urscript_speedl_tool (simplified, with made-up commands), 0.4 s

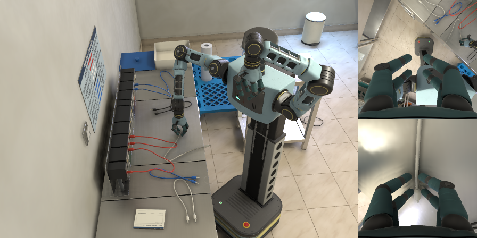R -71 1441 1491, 0 100 0, -95 0 31, 12, tips 19 -19 131, 19 10 131, -19 16 131, -19 -16 131. L 236 825 1062, 0 100 0, -65 0 76, 22, tips 19 19 131, 19 -19 131, -19 -19 131, -19 19 132. Base. Camera 2325, -4 67 75, 100 6 0

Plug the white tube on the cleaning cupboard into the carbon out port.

right: speedl(in_tool([0.000, 0.000, 0.000, 0.00, 0.00, 0.00]), a=5)
right: rq_move(240)
right: set_thumb([-0.003, 0.000, 0.000])
right: set_index([0.000, -0.010, 0.001])
right: set_middle([0.000, 0.000, 0.000])
right: set_ring([0.000, 0.000, 0.000])
left: speedl(in_tool([0.000, 0.000, 0.000, 0.00, 0.00, 0.00]), a=5)
left: rq_move(205)
left: set_thumb([0.000, 0.000, 0.000])
left: set_index([0.000, 0.000, 0.000])
left: set_middle([0.000, 0.000, 0.000])
left: set_ring([0.000, 0.000, 0.000])
set_base([0.000, 0.000, 0.000])
